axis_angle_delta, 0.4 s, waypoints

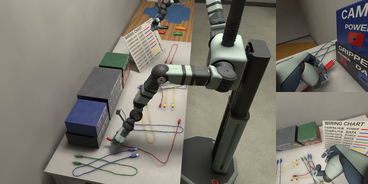R 480 -310 1158, -11 84 -53, 65 -35 -68, 14, tips 14 20 90, 14 58 91, 5 37 62, -8 34 56. L 588 416 835, 59 1 -80, 1 -100 0, 0, tips 14 -30 91, 16 -43 92, 5 -37 53, -8 -36 47. Base. Camera 268 1161 1867, 17 -74 -65, -98 -22 -1

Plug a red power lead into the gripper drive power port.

right position: 0.0 0.0 0.0; thumb: 0.0 0.0 0.0; index: 0.0 -0.1 0.0; middle: 0.0 0.0 0.1; ring: 0.0 0.0 0.0
left position: 0.3 0.0 -0.4; rotation: 0.12 0.99 0.00 1.6; gripper: 0.0; thumb: 0.1 -0.7 -0.3; index: 0.1 0.6 -0.3; middle: 0.0 -0.1 0.0; ring: 0.0 0.0 0.0
base: 0.0 0.0 0.0
